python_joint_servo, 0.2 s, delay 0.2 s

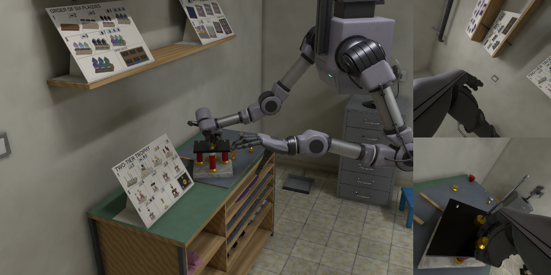R joints 32 2 44 -31 -93 119, 518 -394 181, 1 1 -100, -45 -89 -1, 23, tips 12 27 124, 22 64 125, 5 66 125, -11 40 63, -27 38 57. L joints -30 12 136 0 -20 0, 422 285 427, 76 4 -65, -65 20 -74, 96, tips 15 12 123, 26 -105 124, 5 -106 125, -16 -106 122, -40 -102 103. Torso joints 681. Base. Camera 564 1411 975, -1 -92 -38, -100 3 -4
right.servo_j([0.560, 0.032, 0.765, -0.542, -1.617, 2.073])
right.gripper.move(0.023)
right.move_thumb(0.012, 0.027, 0.124)
right.move_index(0.022, 0.064, 0.125)
right.move_middle(0.005, 0.066, 0.125)
right.move_ring(-0.011, 0.040, 0.063)
right.move_little(-0.027, 0.038, 0.057)
left.servo_j([-0.523, 0.208, 2.374, -0.001, -0.352, 0.000])
left.gripper.move(0.096)
left.move_thumb(0.015, 0.012, 0.123)
left.move_index(0.026, -0.105, 0.124)
left.move_middle(0.005, -0.106, 0.125)
left.move_ring(-0.016, -0.106, 0.122)
left.move_little(-0.040, -0.102, 0.103)
torso.move(0.681)
base.move(0.000, 0.000, 0.000)

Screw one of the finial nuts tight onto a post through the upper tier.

right.servo_j([0.237, 0.068, 1.249, -0.531, -1.227, 1.235])
right.move_thumb(0.014, 0.027, 0.124)
right.move_index(0.022, 0.066, 0.125)
right.move_ring(-0.011, 0.040, 0.065)
right.move_little(-0.027, 0.038, 0.059)
left.servo_j([-0.524, 0.208, 2.375, 0.001, -0.353, -0.001])
